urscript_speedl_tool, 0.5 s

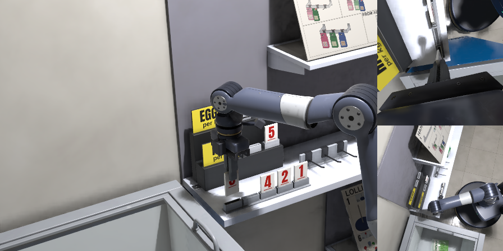R 59 804 1377, 0 100 0, 53 0 -85, 5. Base. Camera 914, -3 43 90, 100 7 0

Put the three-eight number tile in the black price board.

speedl(in_tool([0.064, -0.017, -0.101, -0.01, 0.00, -1.63]), a=5)
rq_move(255)
set_base([0.000, 0.000, 0.000])
